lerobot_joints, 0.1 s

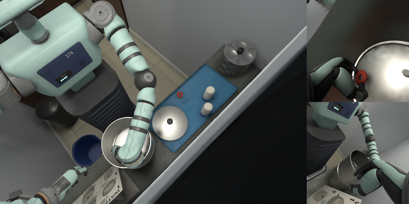R joints 93 78 -85 98 163 -82 -46, 429 -220 379, 0 0 -100, -17 99 0, 24, tips 13 21 104, 18 58 105, 3 58 106. L joints 73 8 -62 56 129 -104 -60, 428 -82 179, 13 1 -99, 85 52 12, 19, tips 14 -17 91, 14 -60 92, 5 -38 53. Torso joints 371. Base. Camera 611 15 989, -31 20 -93, 68 73 -7
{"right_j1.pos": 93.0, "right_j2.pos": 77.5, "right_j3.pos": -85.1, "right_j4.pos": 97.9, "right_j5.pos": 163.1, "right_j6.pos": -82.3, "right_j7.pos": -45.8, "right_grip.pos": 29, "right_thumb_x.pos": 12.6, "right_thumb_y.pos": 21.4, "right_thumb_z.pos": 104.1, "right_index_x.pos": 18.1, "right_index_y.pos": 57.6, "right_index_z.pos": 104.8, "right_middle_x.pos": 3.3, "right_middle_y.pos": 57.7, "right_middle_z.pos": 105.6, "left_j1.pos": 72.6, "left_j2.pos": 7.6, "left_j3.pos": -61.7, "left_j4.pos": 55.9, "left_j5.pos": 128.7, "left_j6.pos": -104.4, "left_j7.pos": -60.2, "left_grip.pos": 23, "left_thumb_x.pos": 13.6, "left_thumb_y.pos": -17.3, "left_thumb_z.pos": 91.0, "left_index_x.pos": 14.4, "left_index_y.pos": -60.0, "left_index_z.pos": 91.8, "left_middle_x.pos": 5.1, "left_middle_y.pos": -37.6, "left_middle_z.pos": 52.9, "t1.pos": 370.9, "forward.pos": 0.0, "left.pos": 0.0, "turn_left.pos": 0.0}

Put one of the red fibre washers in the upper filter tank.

{"right_j1.pos": 93.0, "right_j2.pos": 77.5, "right_j3.pos": -85.1, "right_j4.pos": 97.9, "right_j5.pos": 163.1, "right_j6.pos": -82.3, "right_j7.pos": -45.7, "right_grip.pos": 30, "right_thumb_x.pos": 13.2, "right_thumb_y.pos": 21.8, "right_thumb_z.pos": 103.9, "right_index_x.pos": 18.1, "right_index_y.pos": 57.5, "right_index_z.pos": 104.8, "right_middle_x.pos": 3.3, "right_middle_y.pos": 57.7, "right_middle_z.pos": 105.7, "left_j1.pos": 71.9, "left_j2.pos": 7.2, "left_j3.pos": -61.9, "left_j4.pos": 55.4, "left_j5.pos": 127.6, "left_j6.pos": -103.7, "left_j7.pos": -61.1, "left_grip.pos": 5, "left_thumb_x.pos": 13.9, "left_thumb_y.pos": -20.9, "left_thumb_z.pos": 89.1, "left_index_x.pos": 15.2, "left_index_y.pos": -54.7, "left_index_z.pos": 89.8, "left_middle_x.pos": 5.1, "left_middle_y.pos": -37.7, "left_middle_z.pos": 52.8, "t1.pos": 370.9, "forward.pos": 0.0, "left.pos": 0.1, "turn_left.pos": 0.0}
